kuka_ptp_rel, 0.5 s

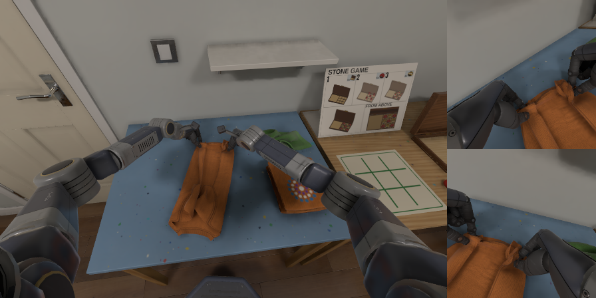R joints 11 56 -76 51 34 -42 64, 663 -5 816, 4 34 -94, 99 -12 0, 0, tips 16 37 126, 17 51 126, 7 43 69, -10 40 61, -21 40 55. L joints 27 63 -87 46 81 -33 13, 677 129 820, -4 -34 -94, -99 12 0, 0, tips 16 -35 125, 16 -55 126, 7 -44 65, -10 -41 58, -21 -40 53. Torso joints 602. Base. Camera 110 3 1459, 64 2 -77, 4 -100 0

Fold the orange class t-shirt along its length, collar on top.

R: PTP_REL {A1 2.11, A2 0.77, A3 0.60, A4 6.72, A5 -1.10, A6 -5.52, A7 1.53}
R: SET_middle({middle_x 0.0, middle_y 0.1, middle_z -5.4})
R: SET_ring({ring_x 0.1, ring_y 0.9, ring_z -3.0})
R: SET_little({little_x -0.8, little_y 0.7, little_z -3.9})
L: PTP_REL {A1 3.43, A2 2.06, A3 -1.53, A4 7.41, A5 -4.30, A6 -2.11, A7 7.15}
L: SET_middle({middle_x 0.0, middle_y -1.0, middle_z -0.8})
L: SET_ring({ring_x -0.9, ring_y -0.8, ring_z -0.9})
L: SET_little({little_x -0.3, little_y -0.8, little_z -2.0})
